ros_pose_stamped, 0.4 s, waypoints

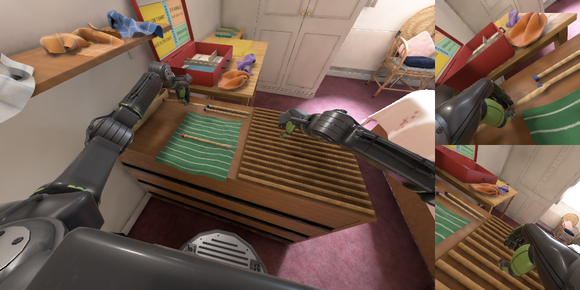R 550 -146 779, 24 17 -95, 97 0 25, 30, tips 15 24 124, 21 69 125, 4 69 125, -13 70 122, -27 72 109. L 704 309 744, 3 -5 -100, -100 5 -3, 7, tips 15 -33 125, 21 -55 126, 4 -56 125, -13 -55 121, -28 -51 110. Base. Head 12 50. Camera 98 16 1175, 63 13 -77, 21 -98 0
right_pose: {position: {x: 0.5501, y: -0.1463, z: 0.7788}, orientation: {x: 0.690, y: 0.708, z: 0.150, w: 0.027}}
right_gripper: {position: 0.0301}
right_thumb: {thumb_x: 0.0146, thumb_y: 0.0242, thumb_z: 0.1242}
right_index: {index_x: 0.0209, index_y: 0.0695, index_z: 0.1253}
right_middle: {middle_x: 0.0040, middle_y: 0.0692, middle_z: 0.1254}
right_ring: {ring_x: -0.0127, ring_y: 0.0702, ring_z: 0.1218}
right_little: {little_x: -0.0275, little_y: 0.0718, little_z: 0.1092}
left_pose: {position: {x: 0.7038, y: 0.3087, z: 0.7440}, orientation: {x: 0.688, y: -0.725, z: 0.029, w: 0.008}}
left_gripper: {position: 0.0071}
left_thumb: {thumb_x: 0.0154, thumb_y: -0.0332, thumb_z: 0.1246}
left_index: {index_x: 0.0206, index_y: -0.0549, index_z: 0.1258}
left_middle: {middle_x: 0.0040, middle_y: -0.0556, middle_z: 0.1251}
left_ring: {ring_x: -0.0128, ring_y: -0.0551, ring_z: 0.1210}
left_little: {little_x: -0.0278, little_y: -0.0511, little_z: 0.1096}
base: {forward: 0.0000, left: 0.0000, turn_left: 0.000}
head: {pan: 0.208, tilt: 0.872}

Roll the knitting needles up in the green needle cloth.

right_pose: {position: {x: 0.5503, y: -0.1464, z: 0.7789}, orientation: {x: 0.690, y: 0.708, z: 0.149, w: 0.028}}
right_gripper: {position: 0.0302}
right_thumb: {thumb_x: 0.0148, thumb_y: 0.0239, thumb_z: 0.1242}
right_middle: {middle_x: 0.0040, middle_y: 0.0686, middle_z: 0.1253}
right_little: {little_x: -0.0276, little_y: 0.0714, little_z: 0.1092}
left_pose: {position: {x: 0.6613, y: 0.2770, z: 0.7493}, orientation: {x: 0.681, y: -0.729, z: 0.057, w: -0.024}}
left_gripper: {position: 0.0000}
left_thumb: {thumb_x: 0.0164, thumb_y: -0.0465, thumb_z: 0.1207}
left_index: {index_x: 0.0201, index_y: -0.0467, index_z: 0.1228}
left_middle: {middle_x: 0.0042, middle_y: -0.0519, middle_z: 0.1234}
left_ring: {ring_x: -0.0127, ring_y: -0.0547, ring_z: 0.1210}
left_little: {little_x: -0.0277, little_y: -0.0511, little_z: 0.1096}
head: {pan: 0.206, tilt: 0.872}
